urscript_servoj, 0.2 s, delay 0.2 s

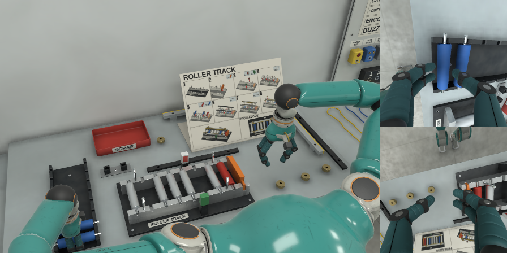R joints 125 76 -70 129 117 -93 3, 358 -155 172, 0 1 -100, 17 98 1, 35, tips 0 -26 145, 12 26 146, -12 26 146. L joints 94 132 -86 129 -82 55 19, 352 477 53, 26 1 -96, 96 -1 26, 31, tips 0 25 145, 12 -24 147, -12 -24 147. Torso joints 405. Base. Camera -404 377 1003, 75 -25 -62, -31 -95 0
servoj([2.1742, 1.3243, -1.2181, 2.2490, 2.0438, -1.6174, 0.0463]) # right
rq_move(184) # right
set_thumb([0.000, -0.026, 0.145]) # right
set_index([0.012, 0.026, 0.146]) # right
set_middle([-0.012, 0.026, 0.146]) # right
servoj([1.6441, 2.3075, -1.5033, 2.2552, -1.4362, 0.9640, 0.3356]) # left
rq_move(191) # left
set_thumb([0.000, 0.025, 0.145]) # left
set_index([0.012, -0.024, 0.147]) # left
set_middle([-0.012, -0.024, 0.147]) # left
set_torso([0.405])
set_base([0.000, 0.000, 0.0000])

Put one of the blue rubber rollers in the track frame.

set_thumb([0.000, -0.027, 0.145]) # right
set_index([0.012, 0.025, 0.146]) # right
set_middle([-0.012, 0.025, 0.146]) # right
servoj([1.6114, 2.2678, -1.5351, 2.2477, -1.4861, 0.9057, 0.3700]) # left
rq_move(206) # left
set_thumb([0.000, 0.021, 0.145]) # left
set_index([0.012, -0.019, 0.147]) # left
set_middle([-0.012, -0.019, 0.147]) # left
set_base([0.000, 0.000, 0.0001])
